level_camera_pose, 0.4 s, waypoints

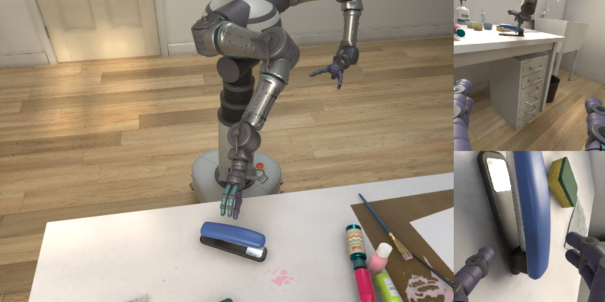R 13 645 488, -17 55 -82, -30 -82 -49, 55, tips 0 -34 96, 8 33 97, -8 33 97. L 327 654 1037, -59 7 -80, -80 -1 59, 83, tips 0 50 96, 8 -49 97, -8 -49 97. Camera 1455, 0 69 73, 100 -1 0
R503661372483555418470418451055t500500500i500500500m500500500 L582663509441507420420499559083t500500500i500500500m500500500

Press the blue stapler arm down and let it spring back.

R490661375519566427449444435056i500501500
